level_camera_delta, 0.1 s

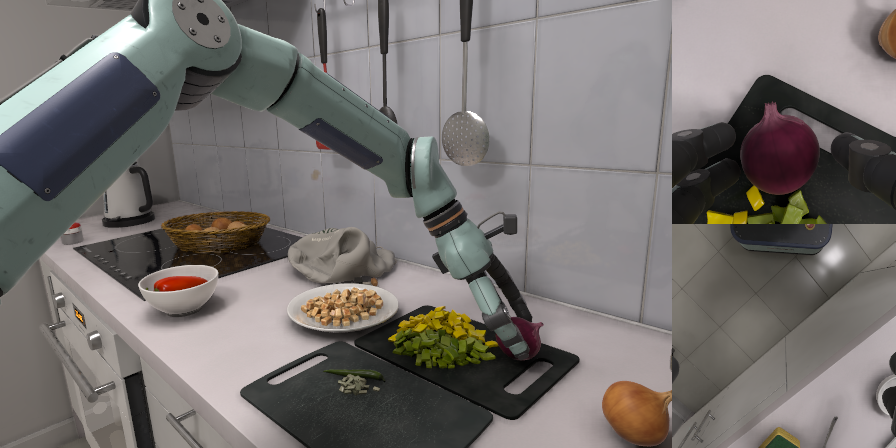R 156 150 -22, 0 100 0, 6 0 100, 152, tips 0 -92 177, 15 90 178, -15 90 178. L 242 337 642, 49 86 -17, -28 -3 -96, 71, tips 0 47 177, 15 -46 178, -15 -46 178. Camera 389, -1 25 97, 100 6 0

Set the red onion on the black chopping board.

L489477500500500500501t500500500i500499500m500499500
